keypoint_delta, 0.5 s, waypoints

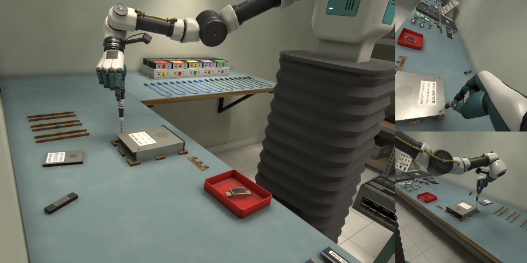R -216 265 838, 10 99 -12, 7 -13 -99, 2, tips 22 36 125, 15 62 125, 6 43 66, -9 41 58, -20 38 54. Base. Camera 1226, 4 40 92, 100 -9 0

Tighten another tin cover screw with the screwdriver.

R500502502501500494498501503t498512496i502488496m500500500r500500500l500501500 B500500500
